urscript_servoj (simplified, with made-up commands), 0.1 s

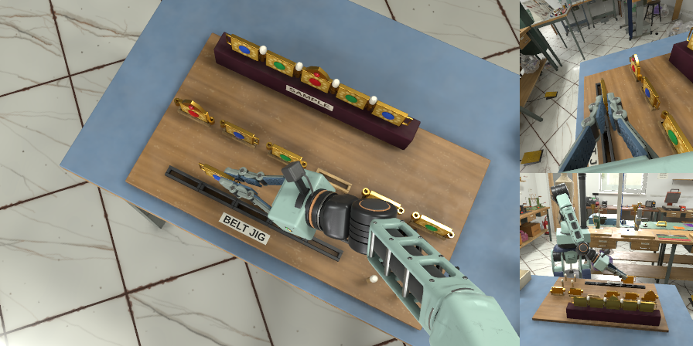R joints 10 56 21 94 78 37 41, 634 264 107, 29 79 -54, 94 -35 0, 7. Torso joints 436. Base. Camera 408 189 1039, 25 3 -97, 12 -99 0
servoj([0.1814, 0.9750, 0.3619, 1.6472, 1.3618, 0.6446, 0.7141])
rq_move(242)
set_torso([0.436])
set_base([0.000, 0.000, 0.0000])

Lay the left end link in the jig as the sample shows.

servoj([0.1238, 0.9932, 0.4002, 1.6279, 1.4137, 0.5779, 0.7048])
rq_move(255)
